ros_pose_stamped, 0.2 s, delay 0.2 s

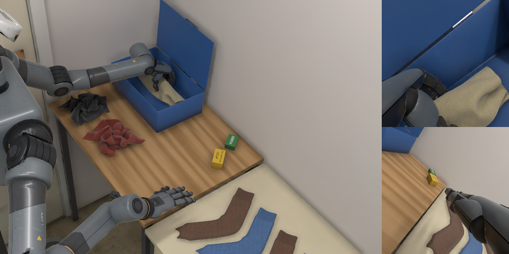R 392 -326 892, 21 2 -98, 97 13 21, 29, tips 58 103 74, 34 144 95, 6 153 102, -22 144 97. L 748 272 834, -1 -2 -100, -100 -7 1, 45, tips 17 -16 123, 26 -77 125, 6 -77 125, -15 -78 121. Base. Camera -135 -1134 2242, 43 57 -70, 84 -54 7
right_pose: {position: {x: 0.3920, y: -0.3265, z: 0.8923}, orientation: {x: 0.657, y: 0.747, z: 0.077, w: 0.074}}
right_gripper: {position: 0.0289}
right_thumb: {thumb_x: 0.0577, thumb_y: 0.1031, thumb_z: 0.0739}
right_index: {index_x: 0.0335, index_y: 0.1445, index_z: 0.0947}
right_middle: {middle_x: 0.0056, middle_y: 0.1525, middle_z: 0.1018}
right_ring: {ring_x: -0.0218, ring_y: 0.1440, ring_z: 0.0973}
left_pose: {position: {x: 0.7480, y: 0.2724, z: 0.8336}, orientation: {x: 0.732, y: -0.681, z: 0.003, w: 0.009}}
left_gripper: {position: 0.0451}
left_thumb: {thumb_x: 0.0169, thumb_y: -0.0157, thumb_z: 0.1235}
left_index: {index_x: 0.0263, index_y: -0.0773, index_z: 0.1248}
left_middle: {middle_x: 0.0056, middle_y: -0.0772, middle_z: 0.1245}
left_ring: {ring_x: -0.0153, ring_y: -0.0776, ring_z: 0.1210}
base: {forward: 0.0000, left: 0.0000, turn_left: 0.000}

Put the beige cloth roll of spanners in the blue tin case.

right_pose: {position: {x: 0.3924, y: -0.3264, z: 0.8922}, orientation: {x: 0.657, y: 0.747, z: 0.076, w: 0.074}}
right_thumb: {thumb_x: 0.0584, thumb_y: 0.1033, thumb_z: 0.0740}
right_index: {index_x: 0.0334, index_y: 0.1444, index_z: 0.0951}
right_ring: {ring_x: -0.0217, ring_y: 0.1441, ring_z: 0.0972}
left_pose: {position: {x: 0.7512, y: 0.2722, z: 0.8654}, orientation: {x: 0.732, y: -0.682, z: 0.003, w: 0.008}}
left_gripper: {position: 0.0474}
left_thumb: {thumb_x: 0.0168, thumb_y: -0.0155, thumb_z: 0.1235}
left_index: {index_x: 0.0264, index_y: -0.0771, index_z: 0.1248}
left_middle: {middle_x: 0.0056, middle_y: -0.0826, middle_z: 0.1245}
left_ring: {ring_x: -0.0154, ring_y: -0.0775, ring_z: 0.1209}
base: {forward: -0.0001, left: 0.0000, turn_left: 0.000}
